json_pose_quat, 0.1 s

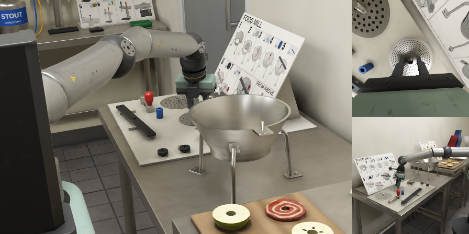R 616 -530 810, 17 -12 -98, -55 -84 0, 34. Base. Camera -955 -29 1434, 90 -24 -36, -29 -96 -7
{"arm": {"position": [0.616, -0.530, 0.810], "rotation": [0.031, 0.953, -0.284, 0.101], "gripper": 0.034}, "base": [0.000, 0.000, 0.000]}

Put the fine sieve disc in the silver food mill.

{"arm": {"gripper": 0.001}}
